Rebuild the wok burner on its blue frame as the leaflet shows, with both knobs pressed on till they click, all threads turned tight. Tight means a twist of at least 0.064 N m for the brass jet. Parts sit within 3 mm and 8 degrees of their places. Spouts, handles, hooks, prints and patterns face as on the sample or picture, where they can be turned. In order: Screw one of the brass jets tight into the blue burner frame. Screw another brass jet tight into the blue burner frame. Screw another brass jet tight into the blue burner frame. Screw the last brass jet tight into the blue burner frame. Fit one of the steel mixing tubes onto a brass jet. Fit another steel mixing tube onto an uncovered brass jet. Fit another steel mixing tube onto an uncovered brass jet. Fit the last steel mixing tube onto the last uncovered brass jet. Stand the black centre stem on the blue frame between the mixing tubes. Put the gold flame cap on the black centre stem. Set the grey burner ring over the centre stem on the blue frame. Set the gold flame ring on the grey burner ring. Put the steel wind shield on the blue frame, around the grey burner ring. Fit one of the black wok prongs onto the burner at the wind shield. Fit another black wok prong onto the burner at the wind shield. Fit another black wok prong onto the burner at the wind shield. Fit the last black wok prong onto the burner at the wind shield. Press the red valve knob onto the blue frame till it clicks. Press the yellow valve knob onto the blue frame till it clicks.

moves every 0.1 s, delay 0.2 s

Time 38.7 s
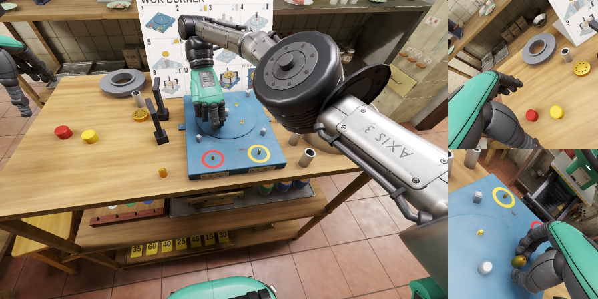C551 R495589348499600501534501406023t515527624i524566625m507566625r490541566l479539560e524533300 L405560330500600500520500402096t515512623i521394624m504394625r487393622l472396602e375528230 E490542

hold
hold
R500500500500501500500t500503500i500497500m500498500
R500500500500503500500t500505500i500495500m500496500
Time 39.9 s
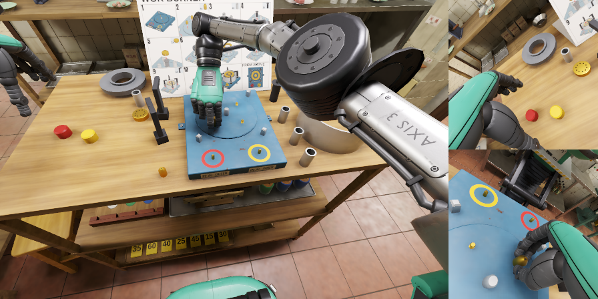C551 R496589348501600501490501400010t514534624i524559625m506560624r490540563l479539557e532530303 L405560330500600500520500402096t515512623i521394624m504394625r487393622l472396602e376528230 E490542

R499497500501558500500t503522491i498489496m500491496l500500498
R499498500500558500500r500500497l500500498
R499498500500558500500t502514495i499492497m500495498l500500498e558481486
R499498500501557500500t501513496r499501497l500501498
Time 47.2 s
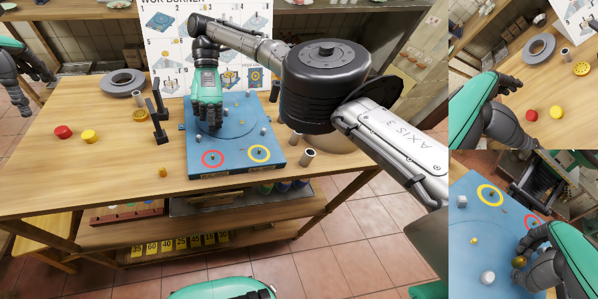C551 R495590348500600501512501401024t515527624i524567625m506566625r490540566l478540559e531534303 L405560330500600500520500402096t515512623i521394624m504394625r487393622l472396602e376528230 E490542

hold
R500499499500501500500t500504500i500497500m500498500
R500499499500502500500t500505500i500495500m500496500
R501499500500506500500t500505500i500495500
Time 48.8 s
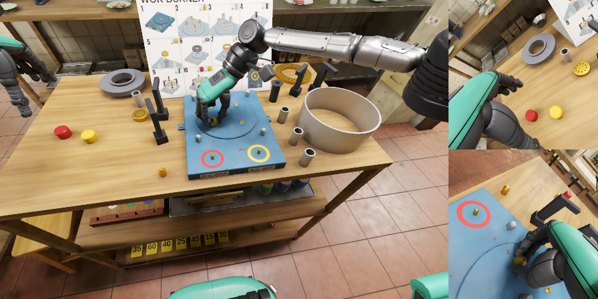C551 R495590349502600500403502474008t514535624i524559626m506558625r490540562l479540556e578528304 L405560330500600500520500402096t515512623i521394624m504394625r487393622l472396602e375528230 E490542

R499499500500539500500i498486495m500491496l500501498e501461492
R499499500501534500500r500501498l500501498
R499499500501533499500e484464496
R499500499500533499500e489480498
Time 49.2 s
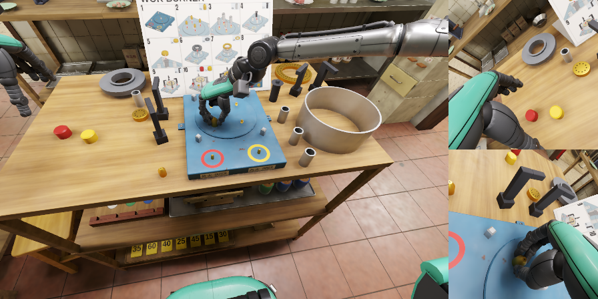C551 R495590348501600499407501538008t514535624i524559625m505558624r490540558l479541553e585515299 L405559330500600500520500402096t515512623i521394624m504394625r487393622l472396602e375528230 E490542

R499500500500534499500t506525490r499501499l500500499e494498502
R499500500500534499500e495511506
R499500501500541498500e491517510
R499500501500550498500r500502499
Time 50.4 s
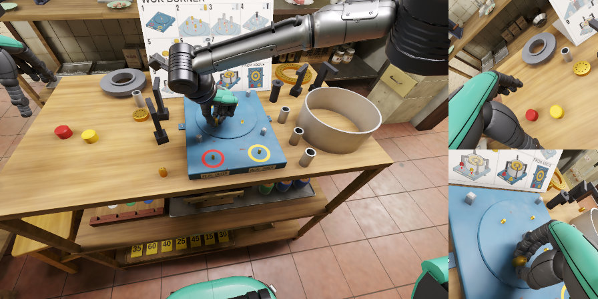C551 R495590348498600500568501573007t509536624i525556625m506559625r490543556l478541551e556514305 L405560330500600500520500402096t515512623i521394624m504394625r487393622l472396602e376528230 E490542

R500499500
Rt518522492m500494497
Rt513522491i497485494m500497498 L501501501
hold
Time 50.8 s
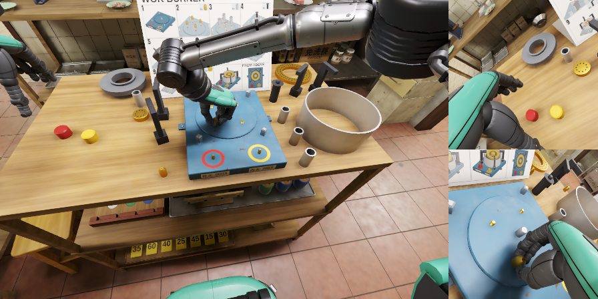C551 R495590348498600499574502567006t512536624i524560625m506555623r490543556l478541551e554514306 L405560330500600500520500402096t515512623i521394624m504394625r487393622l472396602e376528230 E490542

R498500502500503499500m500499499
R499499502501511500500
R499500503501514500500t512523490i497483493
R499500503500509500500
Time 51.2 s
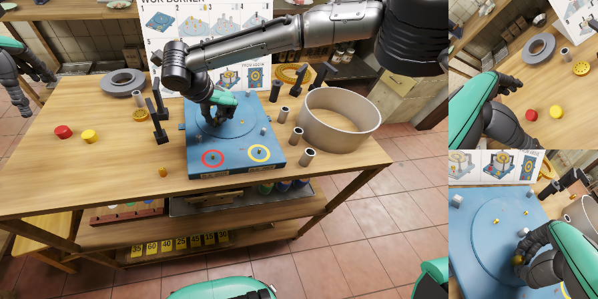C551 R496590348498600499572502569006t513536624i524560625m506554623r490543556l478541551e554514306 L405560330500600500520500402096t515512623i521394624m504394625r487393622l472396602e375528230 E490542

Rt514524490i496483493m500497499
hold
Rt515525490i495482493m500496499
R499499503500501500500
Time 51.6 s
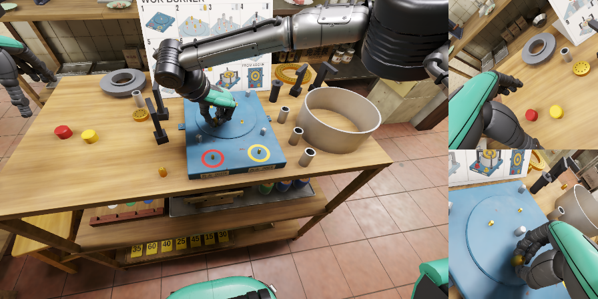C551 R495590348498600500580502559005t511536624i525559625m506555623r490543556l478541551e552515306 L405560330500600500520500402096t515512623i521394624m504394625r487393622l472396602e375528230 E490542

R499499503500508500500
R499500502500515499500t515523491i497485494m500498499
R499500502500513499500t515521491
Rt515520493i497487495m500498499
Rt515518493m500498499
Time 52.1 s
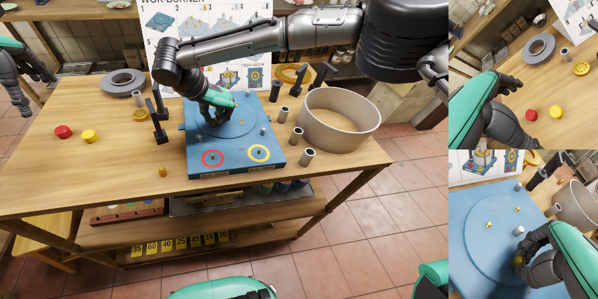C551 R495590348498600500586502551005t510536624i524559625m506555623r490543556l478541551e549516306 L405560330500600500520500402096t515512623i521394624m504394625r487393622l472396602e375528230 E490542

hold
hold
R500500500
hold
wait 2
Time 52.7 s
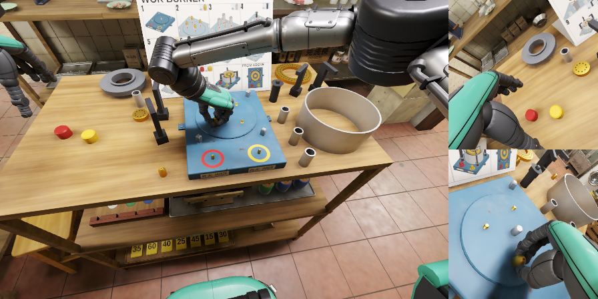C551 R495590348498600500588501547005t510537623i524559625m506556623r490543556l478541551e548517306 L405560330500600500520500402096t515512623i521394624m504394625r487393622l472396602e375528230 E490542

R500500500500500500500
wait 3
R500500501t512514496i498490497m500498500
R500500502t504505499i499497499m500499500
Rt500499500i500501500m500501500
R500498501m500502500
R500487499t501499500i500502500m500503500
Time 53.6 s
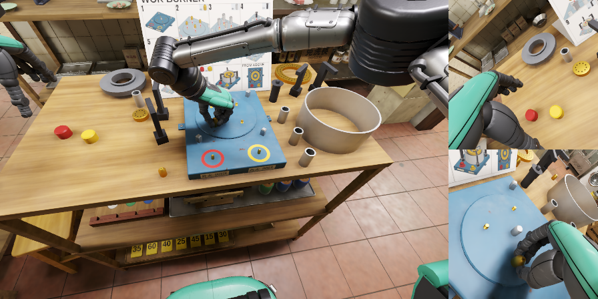C551 R495590348499600500588501547006t509536624i524560626m505556624r490543556l478541551e549517306 L405560330500600500520500402096t515512623i521394624m504394625r487393622l472396602e375528230 E490542

R501476494t502498500i500502500m500503500
R504475475t502494500i500506500m500506500r500499501l500499501
R507482455t503493500i499504500m500506501r500499502l501498503e516481496
R509487445t504495501r500498506l501498505e515473492 Le500501500
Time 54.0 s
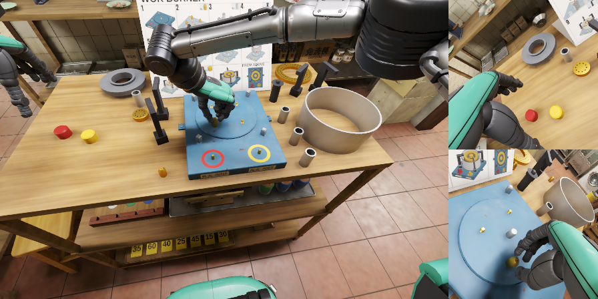C551 R495585347498600500588501547011t509534624i524562626m505559624r490543556l478541551e550515305 L405560330500600500520500402096t515512623i521394624m504394625r487393622l472396602e376528230 E490542

R510490445m501502501r500499504e511470490
R508492454m501502501e506471489
R506494466t502500500r500500502l500500502e503481492
R504497482
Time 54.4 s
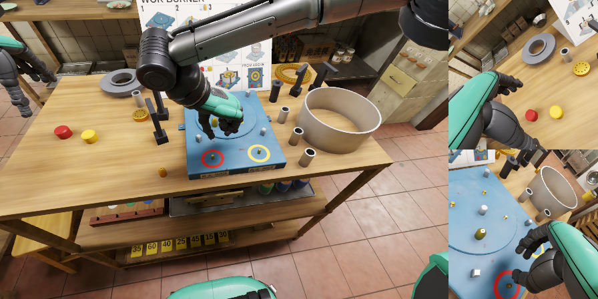C551 R499579325498600501588501547023t513527625i523566626m506565625r490541561l479539556e556505303 L405560330500600500520500402096t515512623i521394624m504394625r487393622l472396602e375528230 E490542

R502500493r500500502l500500502
Rr500500502
Rr500500502l501500502
Rr500500502
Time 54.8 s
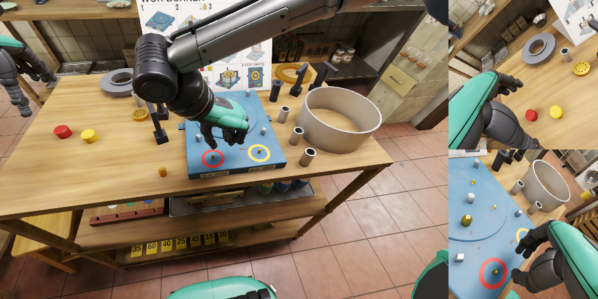C551 R500578318498600500588502547023t515527624i523566626m506566625r490541563l478539558e557500300 L405560330500600500520500402096t515512623i521394624m504394625r487393622l472396602e375528230 E490542

B501504500
Rr500499501 B506514500
B512528499
B517542498
B520552498
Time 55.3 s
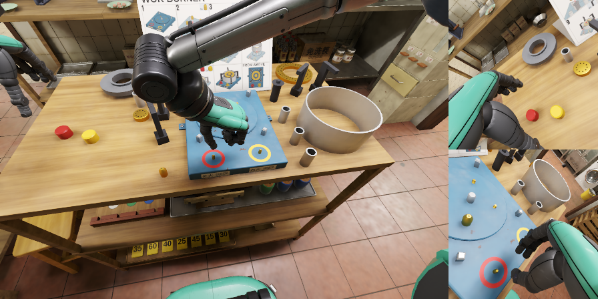C551 R500578319498600500588502547023t515527624i523566626m506566625r490541566l479539560e555500301 L405559330500600500520500402096t515512623i521394624m504394625r487393622l472396602e374528230 E490542

B523557498
B522555499
B520549498
B515538499
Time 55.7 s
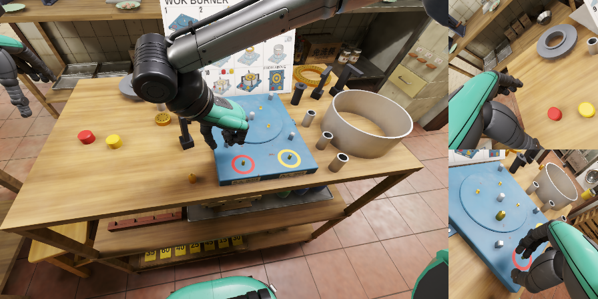C551 R500578318498600500588502547023t515527624i523566626m506566625r490540566l479539560e557500301 L405560330500600500520500402096t515512623i521394624m504394625r487393622l472396602e376528230 E490542

B510524499
hold
hold
hold
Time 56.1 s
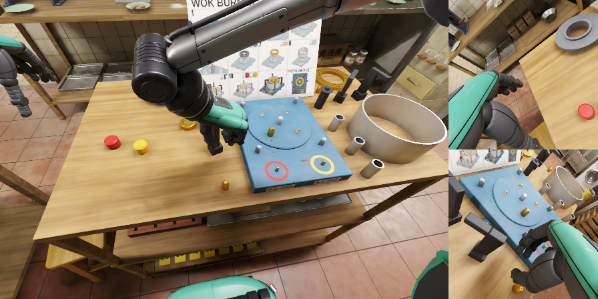C551 R501578318499600500588501547023t515527624i523566626m506566625r490540566l479539560e558500300 L405560330501600500520499402096t515512623i521394624m504394625r487393622l472396602e377528229 E490542

hold
hold
hold
hold
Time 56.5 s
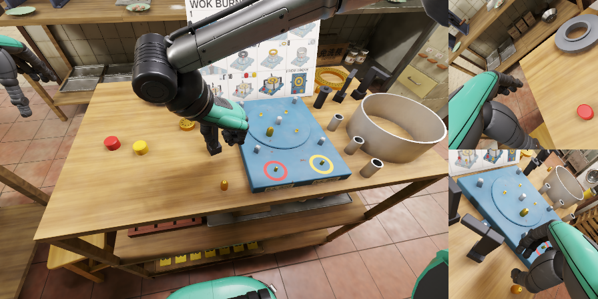C551 R500578319498600500588502547023t515527624i523566626m506566625r490540566l479539560e556500301 L405559330500600500520500402096t515512623i521394624m504394625r487393622l472396602e374528230 E490542

hold
hold
hold
R500497498500493500500t500499500i500501500m500501500
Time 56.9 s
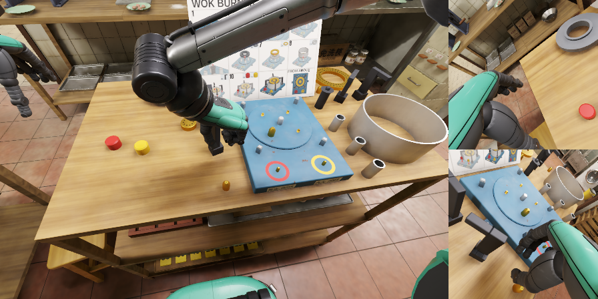C551 R500578318498600500588502547023t515527624i523566626m506566625r490540566l479539560e557500300 L405560330500600500520500402096t515512623i521394624m504394625r487393622l472396602e376528230 E490542

R500494497500486500500t500494500i500506500m500506500
R501494495500476500500t500489500i500511500m500511500
R502497494500468500500
R502499493500463500500e526492493
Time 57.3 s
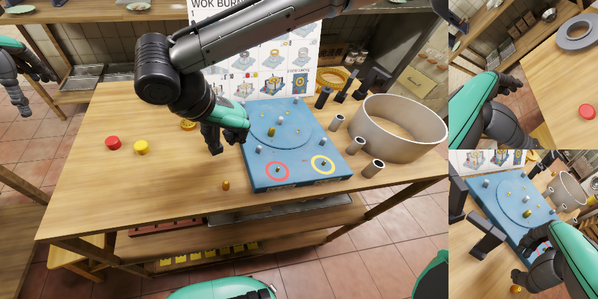C551 R501577318499600500584501555027t515526624i523568626m506568625r490540566l479539560e559499300 L405560330500600500520500402096t515512623i521394624m504394625r487393622l472396602e376528230 E490542

R501500493500462501500e528494492
R501500493500462501500e532496491
R502500493500462501500
R502500493500462500500
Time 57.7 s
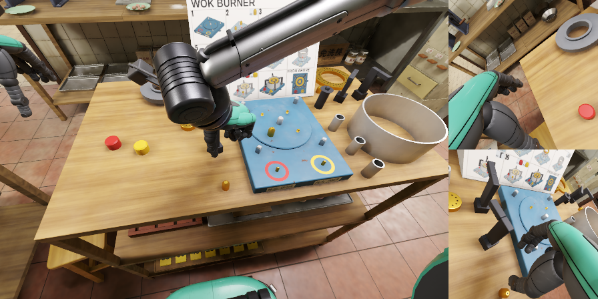C551 R501576315499600499548501587045t515517624i523577626m507577625r490540566l479539560e568497298 L405560330500600500520500402096t515512623i521394624m504394625r487393622l472396602e375528230 E490542

R501499493500462500500
R501499493500462501500e539508485
R501499493500462501500e540509483
R502500493500462501500e539512482
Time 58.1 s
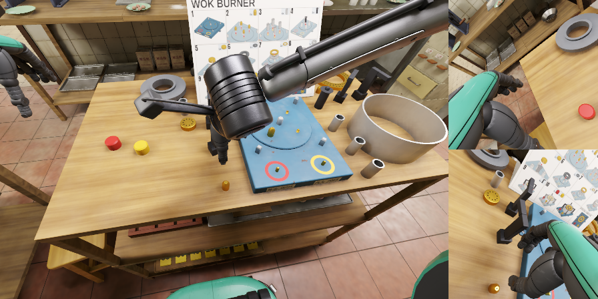C551 R501576313500600499497501600045t515517624i523577626m507577625r490540566l479539560e582498294 L405560330500600500520500402096t515512623i521394624m504394625r487393622l472396602e375528230 E490542

R502500493500462501500e535516483
R501500493500462501500e530515484
R501501493500462501500e524514486
R501501494500461501500e519511488
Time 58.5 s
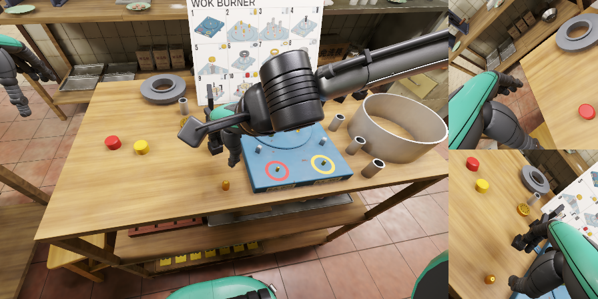C551 R502576310500600499446501584045t515516624i523577626m507577625r490540566l479539560e597503287 L405560330500600500520500402096t515512623i521394624m504394625r487393622l472396602e375528230 E490542

R502501494500461501500
R501502495500461501500
R501504495500463501500
R501512492501469501500
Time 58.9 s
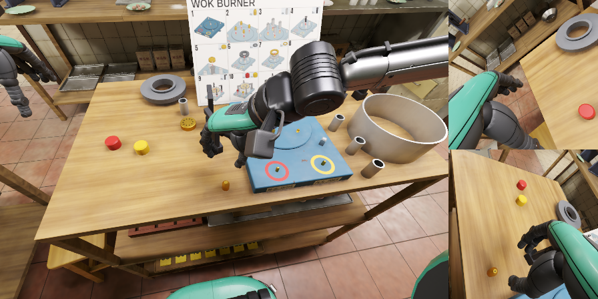C551 R503577307501600499411501545045t515516624i523577626m507577625r490540566l479539560e605508283 L405560330500600500520500402096t515512623i521394624m504394625r487393622l472396602e375528230 E490542

R502521490500478501500
R502527492500488500500e498510506
R501525497500495500500e496506506
R500516499e497502504
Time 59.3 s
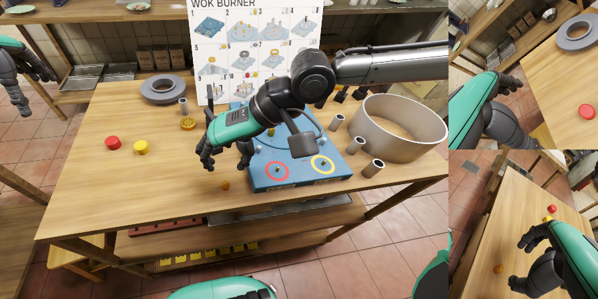C551 R503580305500600500400500506045t515516624i523577626m506577625r490540566l479539560e606514285 L405560330500600500520500402096t515512623i521394624m504394625r487393622l472396602e375528230 E490542

hold
hold
R501500500
hold
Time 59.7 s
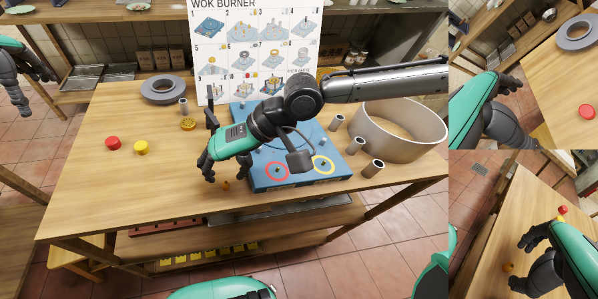C551 R503589303500600500400500499045t515516624i523577626m506577625r490540566l479539560e605516286 L405560330500600500520500402096t515512623i521394624m504394625r487393622l472396602e375528230 E490542

R501504500t500507500i500494500m500495500
R501510500
R501515500t500506500i500494500m500495500
R501516500t500504500i500494500m500495500
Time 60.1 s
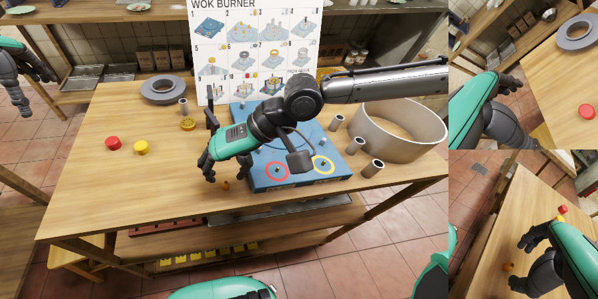C551 R503589304500600500400500499043t515518624i523576626m506576625r490540566l479539560e605516286 L405560330500600500520500402096t515512623i521394624m504394625r487393622l472396602e375528230 E490542

R501516500t500504500i500494500m500495500
R500515499t500504500i500494500m500495500
R500511499t500504500i500494500m500495500
Rt500505500i500494500m500495500e502509500
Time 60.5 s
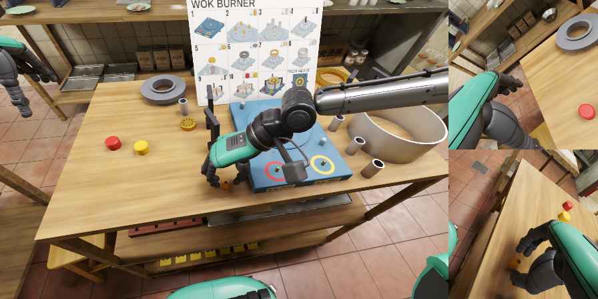C551 R504596304500600500400500499028t515525625i523567626m506569625r490540566l479539560e604518288 L405560330500600500520500402096t515512623i521394624m504394625r487393622l472396602e375528230 E490542

R500501500t500505500i500493500m500495500
Rt500505500i500493500m500495500
Rt500505500i500493499m500495500
Rt500500499i500499499m500495500
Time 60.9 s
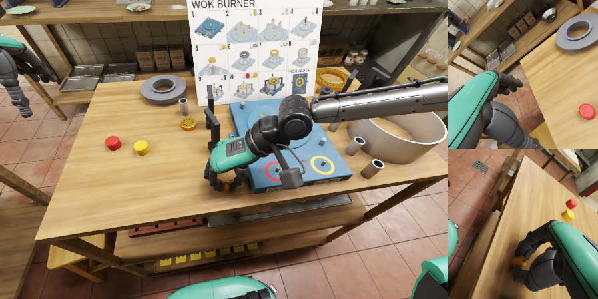C551 R504599304500600500400500499015t515531625i524560626m506563625r490540566l479539560e604521288 L405560330500600500520500402096t515512623i521394624m504394625r487393622l472396602e375528230 E490542

Rt500500499m500494500
Rt501511497i499493498m500497498r500500499l500500499
Rt502519495i498490497m499496497r500500497l500500497
hold
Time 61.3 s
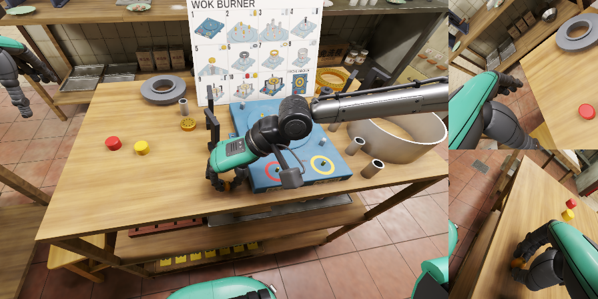C551 R504599304500600500400500499012t515530625i524557626m507558626r490540566l479539560e604521288 L405560330500600500520500402096t515512623i521394624m504394625r487393622l472396602e375528230 E490542

Rt502518495i498490497m499494497r500500497l501500497
R500498500500499500500m500493497r500500497
R500488501500492500500r500500497l501501498
R502477502500485500500i497490496m500492496r500500497l500500498
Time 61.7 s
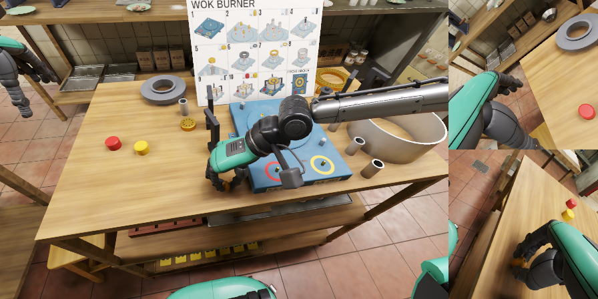C551 R504599304500600500400500499009t514533624i524556626m506558625r490540563l479539556e604521288 L405560330500600500520500402096t515512623i521394624m504394625r487393622l472396602e375528230 E490542

R509465508500476500500t502518494i497489496r500500497l500500498
R518461514500469500500t503519494m500491496l500500498
R529468523500464501500t503521492i496488495m500490495r500501498l500501498
R537481530499463501500t503522492e494502506
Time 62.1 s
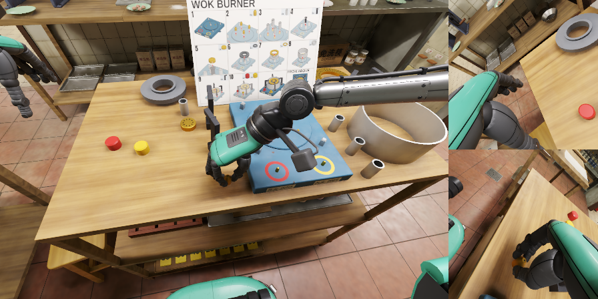C551 R505591305501600500402501480008t514533625i525555626m506558625r490540559l479539554e605521288 L405560330500600500520500402096t515512623i521394624m504394625r487393622l472396602e375528230 E490542

R542492534499464501500m499490495l500501499e489502510
R543498535499464500500i497487494r499501499l500501499e486503513
R544501535500464500500e483504515
R544502535500463499500e480502516
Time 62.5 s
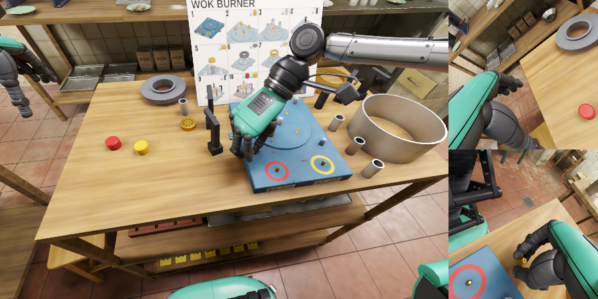C551 R519581316499600500423500436008t514533624i524556626m506558625r491541557l479540552e604522289 L405560330500600500520500402096t515512623i521394624m504394625r487393622l472396602e375528230 E490542

R544501536501463499500t504522492i497487495r500502499l500501500e478500516
R544502534500464499500e477501516
R543502534500465499500e478501514
R541503532501466499500e480499512
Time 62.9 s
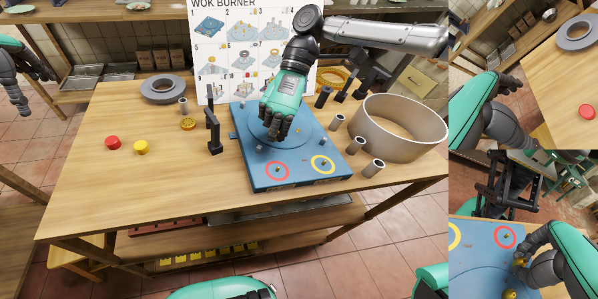C551 R536581330499600500464500407008t514533624i524555626m506558625r490542556l478541551e597523294 L405560330500600500520500402096t515512623i521394624m504394625r487393622l472396602e375528230 E490542

R531508524501472499500
R519510515501480498500
R508509506501489498500
R503504502
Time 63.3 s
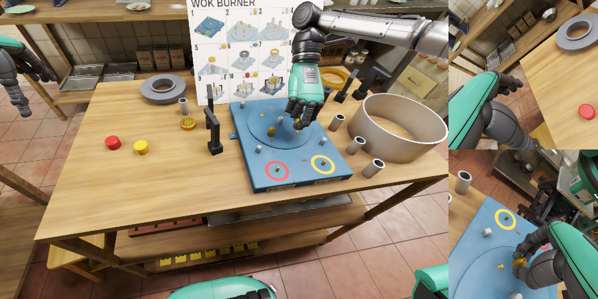C551 R551583342498600499508500400008t515533624i524555626m506558625r490543556l478542551e589523298 L405560330500600500520500402096t515512623i521394624m504394625r487393622l472396602e375528230 E490542

hold
hold
hold
R501501500
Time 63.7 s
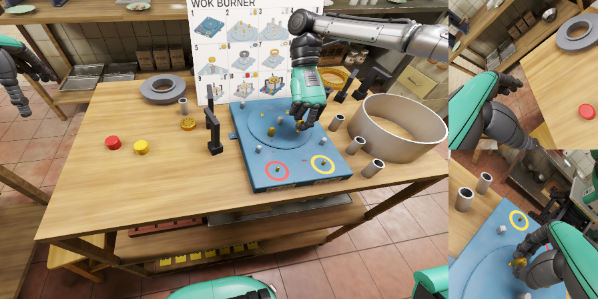C551 R554585344500600500518500402008t515533624i524555626m506558625r490543556l478542551e588524299 L405560330500600500520500402096t515512623i521394624m504394625r487393622l472396602e375528230 E490542

R502503499
R503505499
R502505499
R501505499
R500505499i496486494
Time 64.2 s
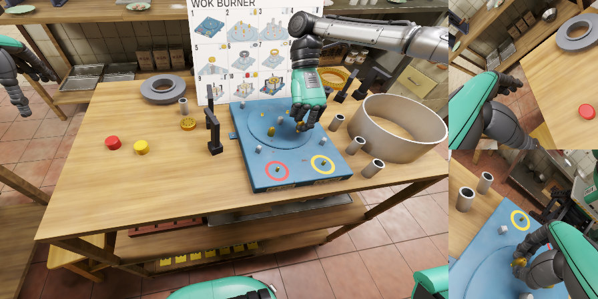C551 R554586344500600500518500402008t515533624i524555626m506558625r490543556l478542551e588525299 L405560330500600500520500402096t515512623i521394624m504394625r487393622l472396602e375528230 E490542

R500505500
R500505500
hold
hold
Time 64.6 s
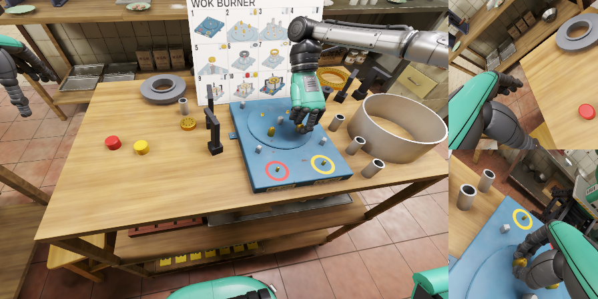C551 R554588344500600500518500402008t514533624i523555626m506558625r490543556l478542551e588526299 L405560330500600500520500402096t515512623i521394624m504394625r487393622l472396602e375528230 E490542

hold
R499503500499505500500t504525490i497485493
R499502501499511500500t504526490m500490495
R498502501500521500500e504501498
